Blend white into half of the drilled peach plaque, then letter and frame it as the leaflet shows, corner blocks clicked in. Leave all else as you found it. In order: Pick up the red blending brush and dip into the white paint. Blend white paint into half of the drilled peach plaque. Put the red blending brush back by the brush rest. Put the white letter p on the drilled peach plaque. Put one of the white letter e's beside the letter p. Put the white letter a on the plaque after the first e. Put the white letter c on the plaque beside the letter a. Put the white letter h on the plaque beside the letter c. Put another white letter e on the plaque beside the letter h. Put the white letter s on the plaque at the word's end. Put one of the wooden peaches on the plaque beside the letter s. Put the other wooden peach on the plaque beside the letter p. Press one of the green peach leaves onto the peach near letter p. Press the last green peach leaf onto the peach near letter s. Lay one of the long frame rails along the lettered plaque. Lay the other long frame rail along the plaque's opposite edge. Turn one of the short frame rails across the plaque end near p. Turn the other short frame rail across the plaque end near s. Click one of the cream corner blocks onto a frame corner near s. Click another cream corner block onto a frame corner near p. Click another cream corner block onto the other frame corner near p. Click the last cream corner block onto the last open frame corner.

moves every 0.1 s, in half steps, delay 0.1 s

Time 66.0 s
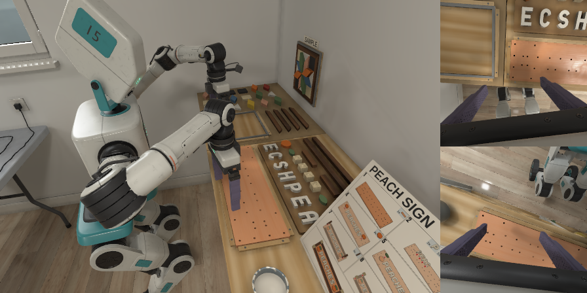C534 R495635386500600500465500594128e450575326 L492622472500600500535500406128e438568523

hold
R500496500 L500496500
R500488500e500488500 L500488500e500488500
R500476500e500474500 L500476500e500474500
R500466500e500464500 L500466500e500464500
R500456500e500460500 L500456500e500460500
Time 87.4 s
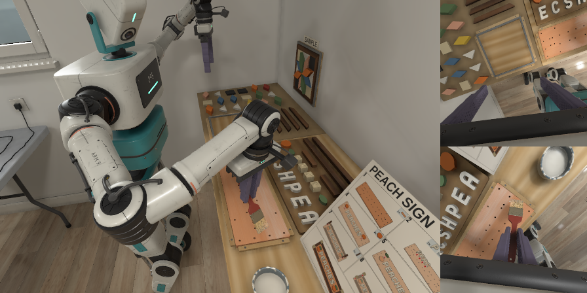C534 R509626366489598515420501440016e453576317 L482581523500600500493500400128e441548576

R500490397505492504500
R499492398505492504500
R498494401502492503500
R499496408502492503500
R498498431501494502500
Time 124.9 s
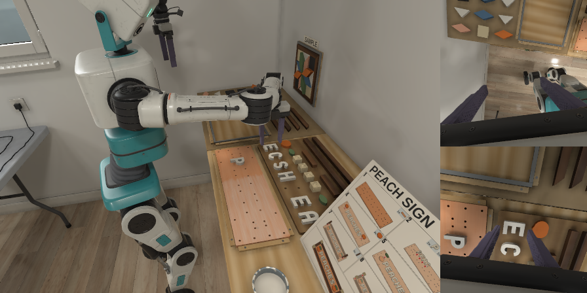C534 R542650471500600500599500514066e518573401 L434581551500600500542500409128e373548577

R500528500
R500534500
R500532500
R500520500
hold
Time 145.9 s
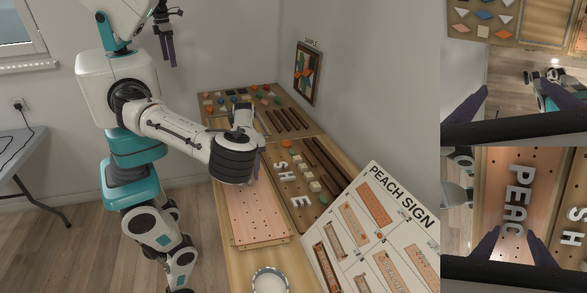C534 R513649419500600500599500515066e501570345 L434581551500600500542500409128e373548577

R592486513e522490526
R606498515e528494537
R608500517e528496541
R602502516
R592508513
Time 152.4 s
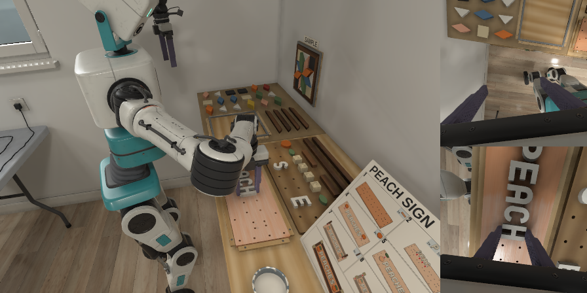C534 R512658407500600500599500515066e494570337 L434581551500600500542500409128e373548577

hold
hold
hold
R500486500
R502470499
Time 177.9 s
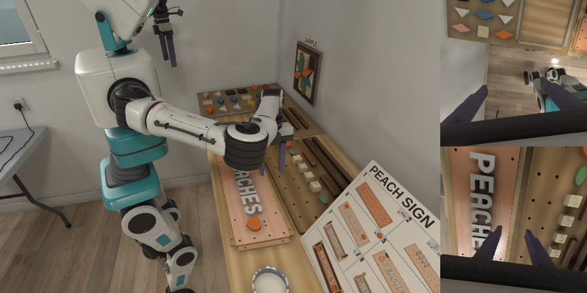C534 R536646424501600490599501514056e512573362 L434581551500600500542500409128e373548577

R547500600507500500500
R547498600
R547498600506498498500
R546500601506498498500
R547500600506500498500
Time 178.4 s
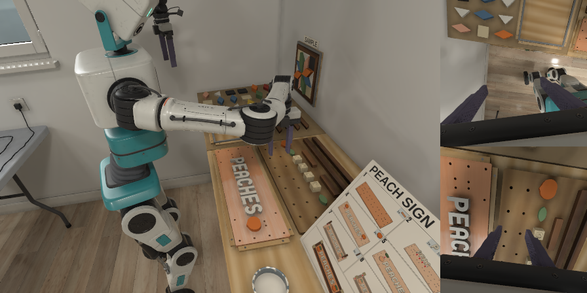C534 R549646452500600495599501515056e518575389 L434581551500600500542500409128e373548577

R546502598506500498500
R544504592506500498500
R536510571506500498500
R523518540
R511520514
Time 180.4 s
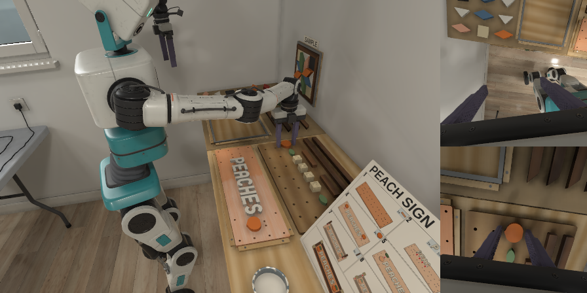C534 R560658476500600500599500514056e514580417 L434581551500600500542500409128e373548577

hold
hold
hold
hold
hold
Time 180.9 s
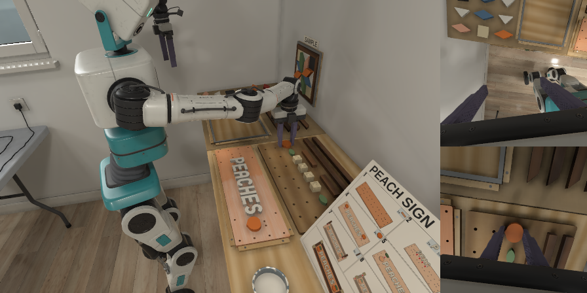C534 R560658476500600500599500514042e514580417 L434581551500600500542500409128e373548577

hold
hold
R500492500
R499480498
R497466500
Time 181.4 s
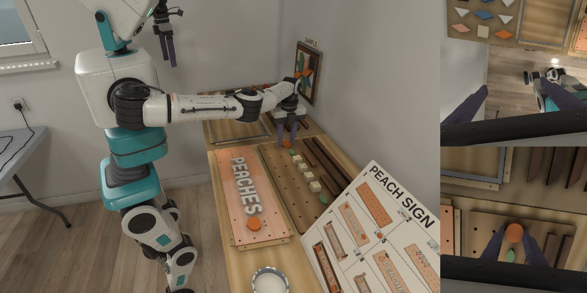C534 R560657476500600500599500514042e514579417 L434581551500600500542500409128e373548577

R489462498
R461474492
R431488484
R409496478
R400500477
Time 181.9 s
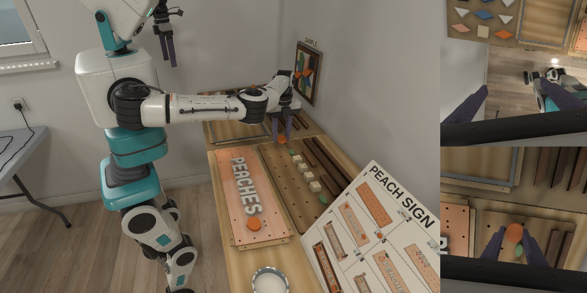C534 R549650473501600500599499514042e517577403 L434581551500600500542500409128e373548577

R399502478
R400502477
R400502477
R399502478
R399502478
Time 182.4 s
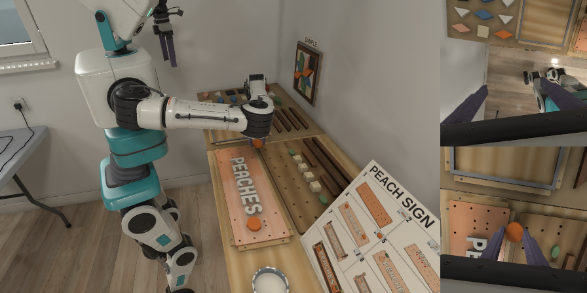C534 R522649467501600501599499514042e517579391 L434581551500600500542500409128e373548577

R404504479
R422508483e500504493
R443514488
R467520492
R486524498
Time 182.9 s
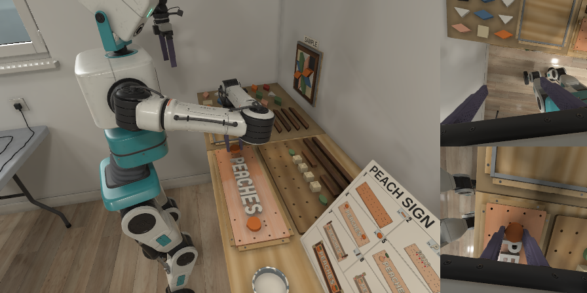C534 R502651463501600500599499514042e517580389 L434581551500600500542500409128e373548577

R497516500
hold
hold
hold
R498502501
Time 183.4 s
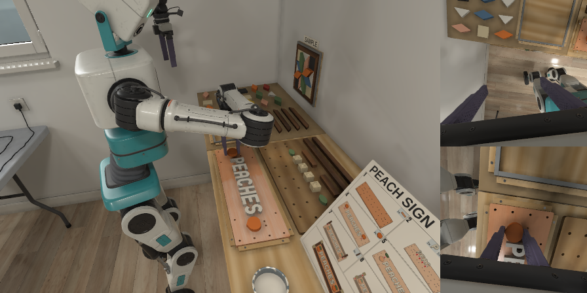C534 R501654463500600500599500514042e517582389 L434581551500600500542500409128e373548577

R498504501
R498508501
R500510500
R500508500
R500508500
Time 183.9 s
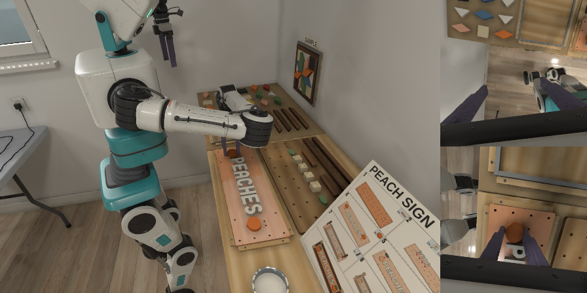C534 R500656463500600500599500514042e517583389 L434581551500600500542500409128e373548577

R500510500
R500510500
R500506500
hold
hold
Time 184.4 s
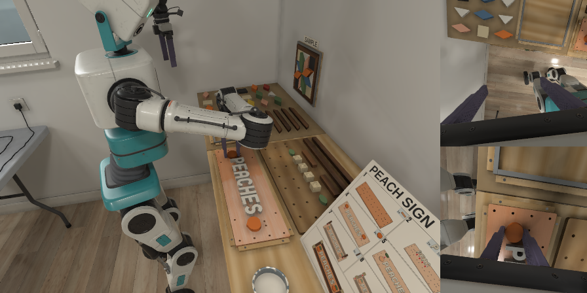C534 R500658463500600500599500514042e516584389 L434581551500600500542500409128e373548577

R500500500
hold
hold
hold
R500500500500500500514
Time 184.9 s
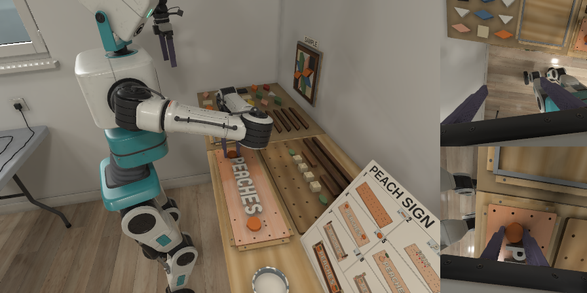C534 R500658463500600500599500514042e516584390 L434581551500600500542500409128e373548577

hold
hold
hold
hold
hold
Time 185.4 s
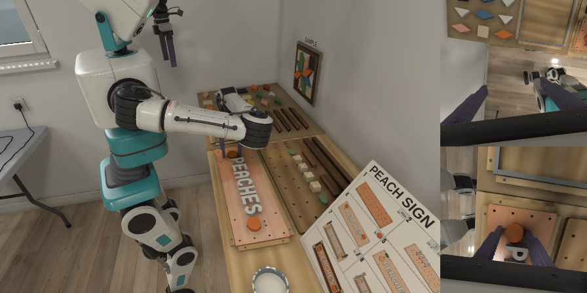C534 R500658463500600500599500514056e516584390 L434581551500600500542500409128e373548577

hold
hold
R500486500
R502470499
R512452499
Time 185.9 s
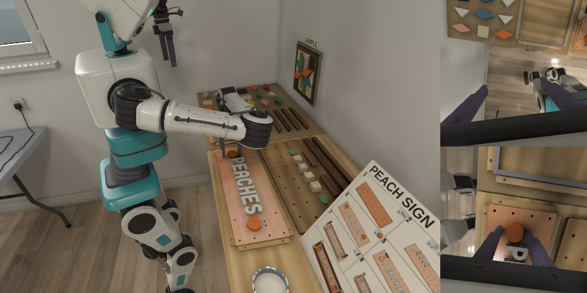C534 R500656463500600500599500514056e517582389 L434581551500600500542500409128e373548577

R524444499500500500495
R559460498
R589486496500500500490
R605498494
R608500494500500500496
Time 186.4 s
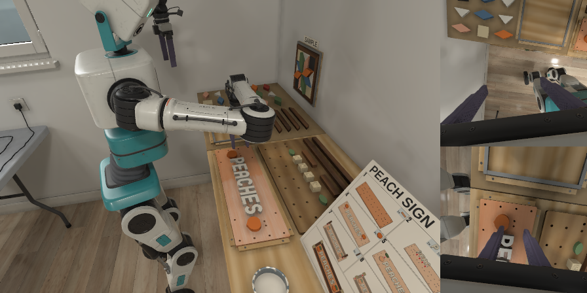C534 R512646462500600500599500515046e517577387 L434581551500600500542500409128e373548577

R606498495
R606498495499500498496
R606500495500500497500
R606500495500500497496
R605502496
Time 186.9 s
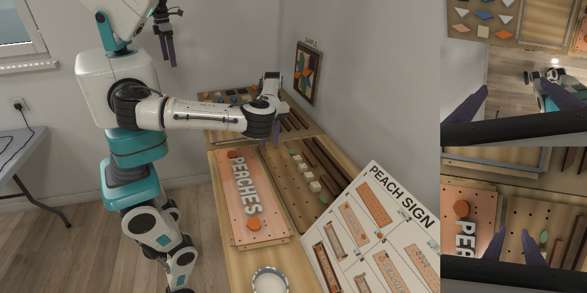C534 R545646460499600500599501514034e518575392 L434581551500600500542500409128e373548577

R593504498
R563514498
R533520500
R513516500
hold
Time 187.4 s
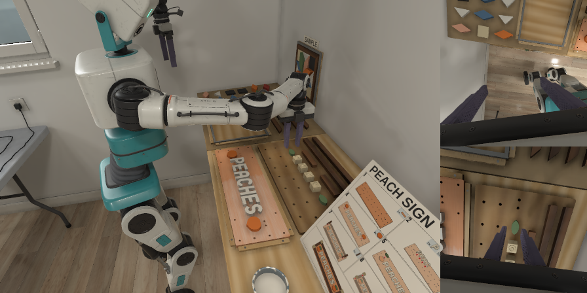C534 R562649460500600500599501514034e518576400 L434581551500600500542500409128e373548577

R500502500
hold
R500502500
R500514500
R498526501
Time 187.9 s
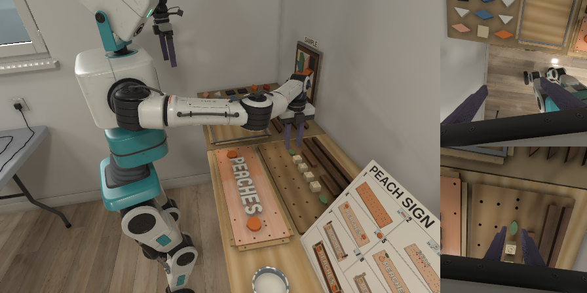C534 R562650460500600500599500514034e518577400 L434581551500600500542500409128e373548577

R500532503
R501530502
R500518500
hold
hold
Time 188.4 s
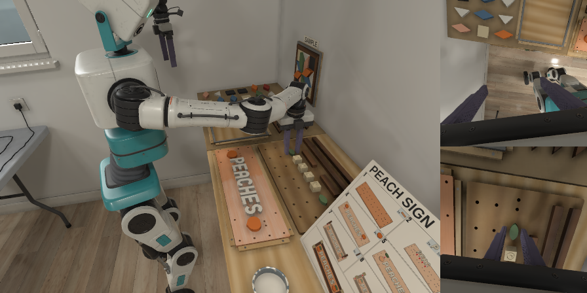C534 R562656460500600500599500514034e517579401 L434581551500600500542500409128e373548577

R500500500500500500474
hold
hold
hold
hold
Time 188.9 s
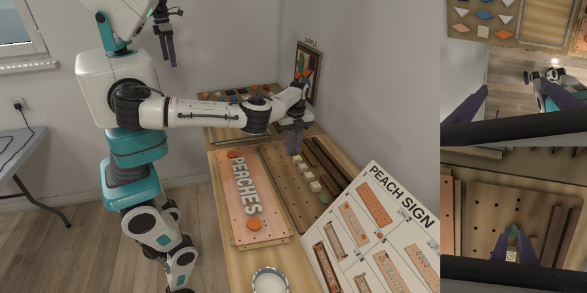C534 R562656460500600500599500514020e517579401 L434581551500600500542500409128e373548577

hold
hold
hold
R500490500
R500478500
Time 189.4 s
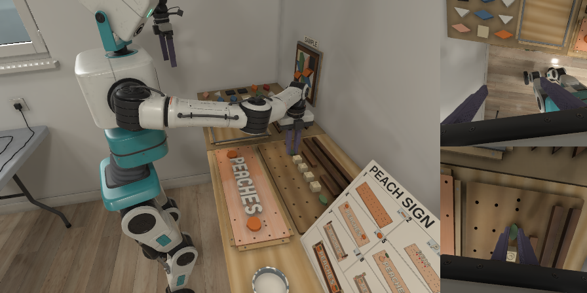C534 R562656460500600500599500514019e517579401 L434581551500600500542500409128e373548577

R496466501
R486462501
R455472504
R422488506
R400498507
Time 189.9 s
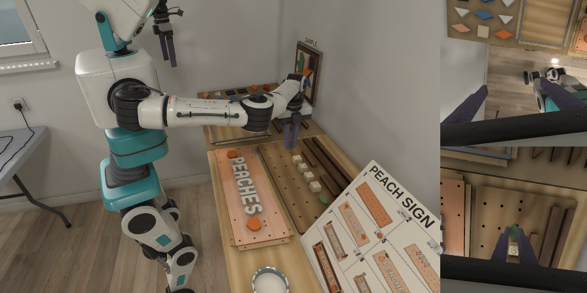C534 R555648461501600500599499514019e518576394 L434581551500600500542500409128e373548577

R396500508
R394502509
R393502508
R393502508
R398504507
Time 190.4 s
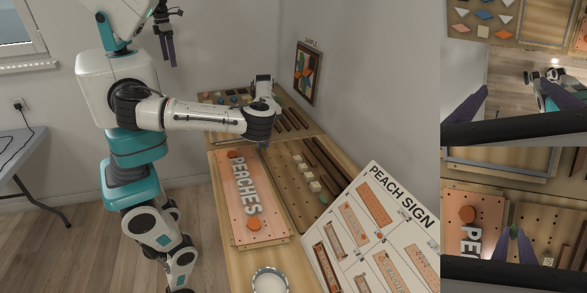C534 R530648463501600500599499515019e518577388 L434581551500600500542500409128e373548577

R413510508
R435514506
R462520503
R486522501501500502500e499506498
R496516501
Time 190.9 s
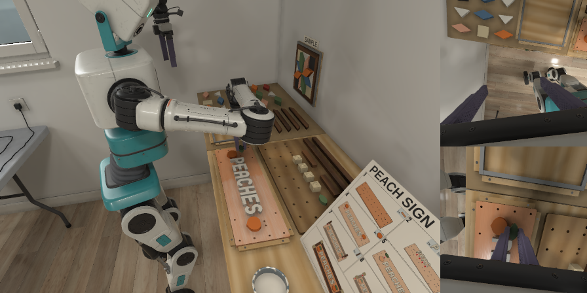C534 R510652464500600500599500515019e517581389 L434581551500600500542500409128e373548577

hold
hold
hold
R500502500
R500506500
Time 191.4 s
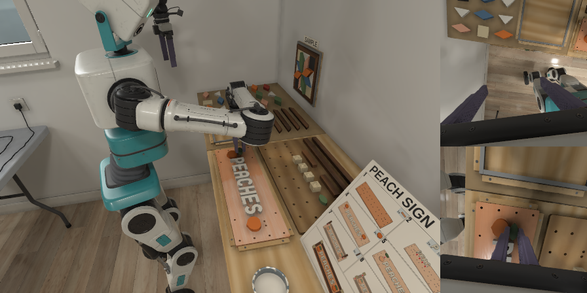C534 R509653464500600500599500514019e517581389 L434581551500600500542500409128e373548577

R500510500
R500510500
R500508500
hold
R500502500
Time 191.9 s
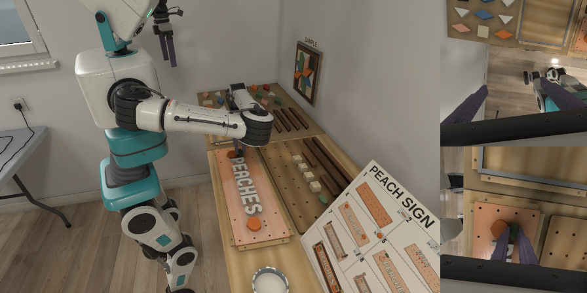C534 R509655464500600500599500514019e517582389 L434581551500600500542500409128e373548577

hold
hold
R500502500500500500515
hold
hold
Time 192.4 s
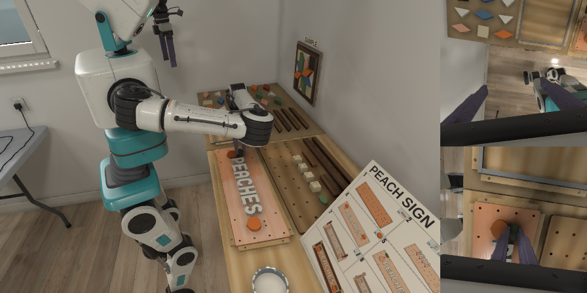C534 R509655464500600500599500514019e517582389 L434581551500600500542500409128e373548577

hold
hold
hold
hold
hold
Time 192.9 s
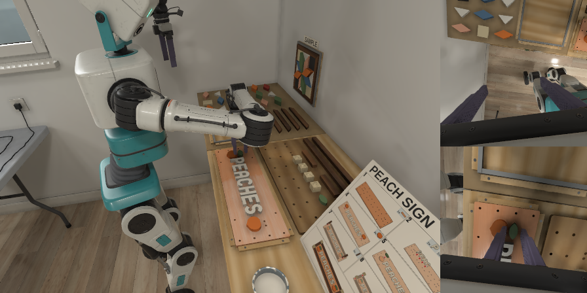C534 R510655464500600500599500514034e517582389 L434581551500600500542500409128e373548577

R499488498
R502474496
R515460486
R527456470
R544470449
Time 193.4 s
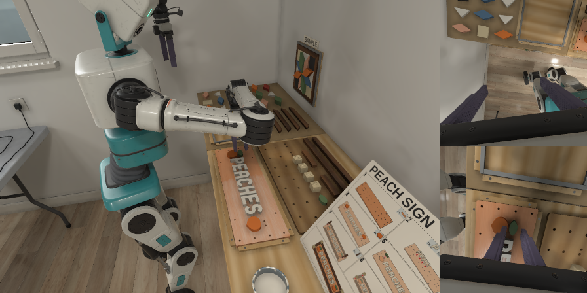C534 R511650463500600500599500514034e517579388 L434581551500600500542500409128e373548577

R560488433
R567498422
R567500422
R565502424
R568500424
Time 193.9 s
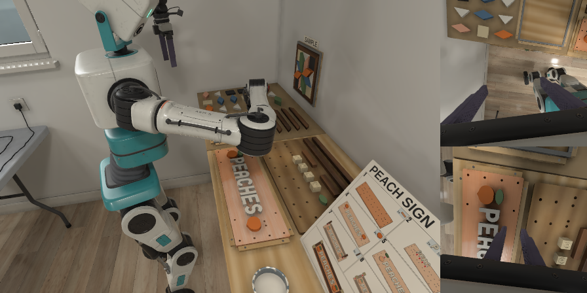C534 R528646443500600501599500515034e513575367 L434581551500600500542500409128e373548577

R568500424
R567500422
R565500424
R566498425
R568500424e488490477
